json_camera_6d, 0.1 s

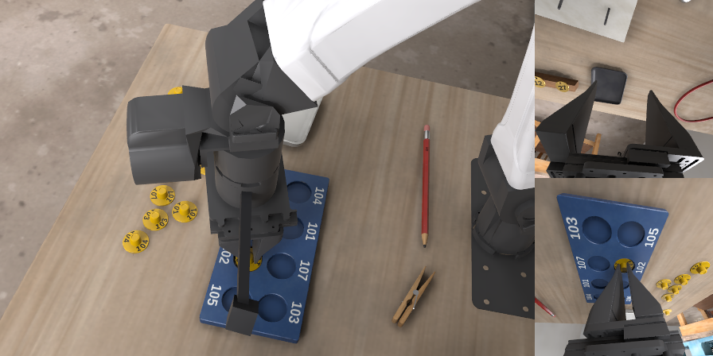R -19 80 651, -5 42 91, -99 9 -10, 10. L -173 402 281, -4 57 82, -18 80 -57, 75. Camera 596, 4 -58 -81
{"right": {"position": [-0.019, 0.080, 0.651], "rotation": [0.122, 0.905, -0.408, -0.991, 0.091, -0.096], "gripper": 0.010}, "left": {"position": [-0.173, 0.402, 0.281], "rotation": [0.982, 0.173, -0.071, -0.182, 0.801, -0.570], "gripper": 0.075}}

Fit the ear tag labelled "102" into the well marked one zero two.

{"right": {"position": [-0.019, 0.080, 0.652], "rotation": [0.123, 0.905, -0.408, -0.991, 0.092, -0.095], "gripper": 0.025}, "left": {"position": [-0.173, 0.402, 0.281], "rotation": [0.982, 0.173, -0.071, -0.183, 0.801, -0.570], "gripper": 0.075}}
